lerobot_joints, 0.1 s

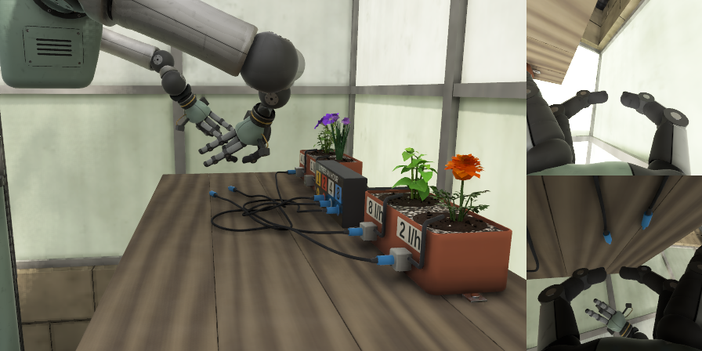R joints 61 28 -70 93 -69 2 -36, 487 36 910, -14 60 -79, -99 -7 12, 15, tips 0 -19 129, 23 103 129, 0 14 130, -23 103 129. L joints 95 77 -117 119 -39 -38 38, 566 401 942, 64 11 -76, -18 98 0, 15, tips 0 17 129, 23 -103 129, 0 -15 131, -23 -103 129. Torso joints 774. Base. Camera -4 -1048 1099, 46 87 -19, 89 -46 0
{"right_j1.pos": 61.1, "right_j2.pos": 28.4, "right_j3.pos": -70.3, "right_j4.pos": 92.7, "right_j5.pos": -68.9, "right_j6.pos": 2.2, "right_j7.pos": -36.0, "right_grip.pos": 12, "right_thumb_x.pos": 0.0, "right_thumb_y.pos": -18.9, "right_thumb_z.pos": 128.6, "right_index_x.pos": 23.0, "right_index_y.pos": 102.6, "right_index_z.pos": 129.2, "right_middle_x.pos": 0.0, "right_middle_y.pos": 14.0, "right_middle_z.pos": 129.8, "right_ring_x.pos": -23.0, "right_ring_y.pos": 102.6, "right_ring_z.pos": 129.2, "left_j1.pos": 95.4, "left_j2.pos": 76.7, "left_j3.pos": -116.6, "left_j4.pos": 119.0, "left_j5.pos": -39.2, "left_j6.pos": -37.8, "left_j7.pos": 37.7, "left_grip.pos": 12, "left_thumb_x.pos": 0.0, "left_thumb_y.pos": 17.2, "left_thumb_z.pos": 128.9, "left_index_x.pos": 23.0, "left_index_y.pos": -103.1, "left_index_z.pos": 128.8, "left_middle_x.pos": 0.0, "left_middle_y.pos": -15.4, "left_middle_z.pos": 130.5, "left_ring_x.pos": -23.0, "left_ring_y.pos": -102.7, "left_ring_z.pos": 129.1, "t1.pos": 773.8, "forward.pos": 0.0, "left.pos": 0.0, "turn_left.pos": 0.0}

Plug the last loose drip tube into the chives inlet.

{"right_j1.pos": 60.3, "right_j2.pos": 24.4, "right_j3.pos": -73.7, "right_j4.pos": 85.8, "right_j5.pos": -67.2, "right_j6.pos": 2.2, "right_j7.pos": -43.1, "right_grip.pos": 12, "right_thumb_x.pos": 0.0, "right_thumb_y.pos": -16.8, "right_thumb_z.pos": 128.8, "right_index_x.pos": 23.0, "right_index_y.pos": 103.4, "right_index_z.pos": 129.3, "right_middle_x.pos": 0.0, "right_middle_y.pos": 15.6, "right_middle_z.pos": 130.8, "right_ring_x.pos": -23.0, "right_ring_y.pos": 103.3, "right_ring_z.pos": 129.3, "left_j1.pos": 95.5, "left_j2.pos": 76.7, "left_j3.pos": -116.6, "left_j4.pos": 119.1, "left_j5.pos": -39.2, "left_j6.pos": -37.9, "left_j7.pos": 37.8, "left_grip.pos": 12, "left_thumb_x.pos": 0.0, "left_thumb_y.pos": 17.1, "left_thumb_z.pos": 129.1, "left_index_x.pos": 23.0, "left_index_y.pos": -102.9, "left_index_z.pos": 128.9, "left_middle_x.pos": 0.0, "left_middle_y.pos": -15.1, "left_middle_z.pos": 130.3, "left_ring_x.pos": -23.0, "left_ring_y.pos": -102.7, "left_ring_z.pos": 129.2, "t1.pos": 773.8, "forward.pos": 0.0, "left.pos": 0.0, "turn_left.pos": 0.0}
